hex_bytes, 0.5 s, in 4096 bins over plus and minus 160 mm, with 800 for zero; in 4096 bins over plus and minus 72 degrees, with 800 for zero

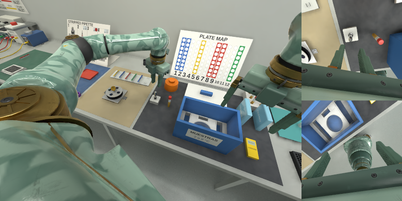R 259 264 192, 0 100 0, 71 0 -71, 110. L 29 399 491, -1 100 0, 70 0 -71, 33. Base. Head 45 47. Camera 544, 0 74 68, 100 0 0

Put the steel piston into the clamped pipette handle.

8008008008008008000008167D9A31800800800B3E800800800800800
